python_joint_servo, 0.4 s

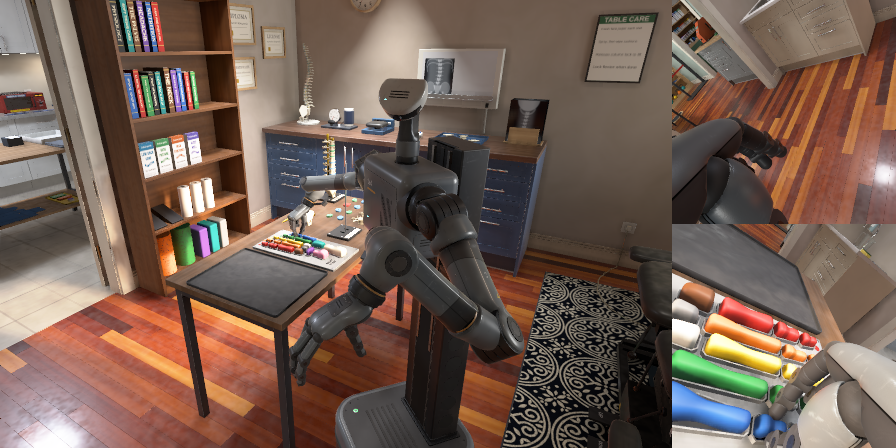R joints -32 59 32 60 110 -67 -81, 211 -725 32, 4 3 -100, 96 26 5, 2, tips 16 33 123, 25 58 125, 6 45 63, -14 43 56. L joints -7 48 37 133 60 -99 11, 421 454 328, 0 0 -100, -100 0 0, 96, tips 17 13 122, 29 -106 123, 6 -107 125, -18 -107 121. Torso joints 658. Base. Camera 586 1006 833, -28 -87 -39, -95 31 -1
right.servo_j([-0.553, 1.031, 0.563, 1.043, 1.920, -1.172, -1.412])
right.gripper.move(0.002)
right.move_thumb(0.016, 0.033, 0.123)
right.move_index(0.025, 0.058, 0.125)
right.move_middle(0.006, 0.045, 0.063)
right.move_ring(-0.014, 0.043, 0.056)
left.servo_j([-0.124, 0.841, 0.648, 2.322, 1.053, -1.730, 0.197])
left.gripper.move(0.096)
left.move_thumb(0.017, 0.013, 0.122)
left.move_index(0.029, -0.106, 0.123)
left.move_middle(0.006, -0.107, 0.125)
left.move_ring(-0.018, -0.107, 0.121)
torso.move(0.658)
base.move(0.000, 0.000, 0.000)

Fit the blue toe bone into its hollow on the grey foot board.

right.servo_j([-0.613, 1.039, 0.604, 1.114, 1.931, -1.173, -1.368])
right.gripper.move(0.009)
right.move_thumb(0.016, 0.028, 0.123)
right.move_index(0.025, 0.062, 0.125)
right.move_middle(0.006, 0.044, 0.066)
right.move_ring(-0.014, 0.042, 0.059)
left.servo_j([-0.124, 0.841, 0.649, 2.322, 1.054, -1.729, 0.197])
